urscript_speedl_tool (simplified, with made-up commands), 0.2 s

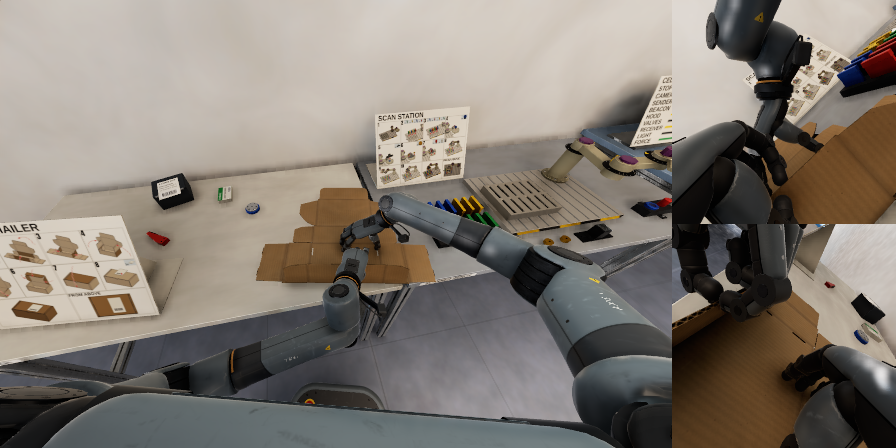R 86 649 448, -2 100 2, -100 -2 2, 96, tips 17 -10 122, 29 106 123, 6 107 124, -18 107 121. L 70 598 344, 10 90 41, -21 43 -88, 1, tips 19 -33 104, 25 -58 104, 6 -44 71, -13 -41 62. Base. Head 4 50. Camera 665, 0 76 65, 100 0 0

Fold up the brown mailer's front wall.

right: speedl(in_tool([0.000, 0.000, 0.000, 0.00, 0.00, 0.00]), a=5)
right: rq_move(0)
right: set_thumb([0.000, 0.000, 0.000])
right: set_index([0.000, 0.000, 0.000])
right: set_middle([0.000, 0.000, 0.006])
right: set_ring([0.000, 0.000, 0.000])
left: speedl(in_tool([-0.013, -0.044, 0.042, 0.29, 0.09, 0.15]), a=5)
left: rq_move(255)
left: set_thumb([0.002, -0.017, -0.002])
left: set_index([-0.002, 0.015, -0.001])
left: set_middle([0.000, 0.000, -0.009])
left: set_ring([0.000, 0.000, -0.009])
set_base([0.000, 0.000, 0.00])
set_head([0.00, 0.00])
